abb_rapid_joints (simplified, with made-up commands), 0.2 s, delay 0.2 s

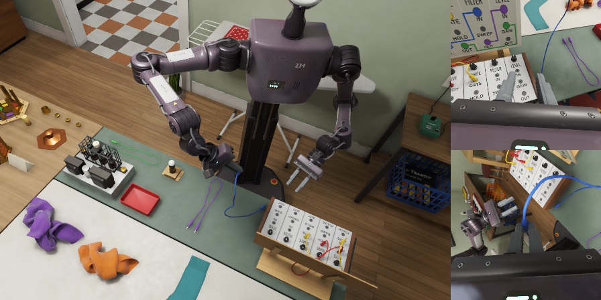R joints 89 74 -89 110 -57 37 -54, 438 -172 374, 0 74 -67, 20 -66 -72, 8. L joints -19 23 -8 128 -46 -37 -149, 406 68 225, 56 -56 -60, -70 -71 1, 34. Torso joints 890. Base. Camera 1021 -272 1277, -59 5 -80, 0 100 7
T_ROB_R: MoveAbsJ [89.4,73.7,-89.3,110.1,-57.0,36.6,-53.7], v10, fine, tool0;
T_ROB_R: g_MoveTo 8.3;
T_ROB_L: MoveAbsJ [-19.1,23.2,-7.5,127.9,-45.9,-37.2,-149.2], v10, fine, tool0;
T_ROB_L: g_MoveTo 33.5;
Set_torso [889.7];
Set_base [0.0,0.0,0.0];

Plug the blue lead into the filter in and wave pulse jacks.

T_ROB_R: MoveAbsJ [99.6,79.4,-82.5,112.4,-60.1,40.6,-72.5], v400, fine, tool0;
T_ROB_R: g_MoveTo 0.2;
T_ROB_L: MoveAbsJ [-9.9,17.0,-20.8,120.6,-39.3,-42.9,-155.6], v300, fine, tool0;
Set_base [0.1,-0.1,0.0];
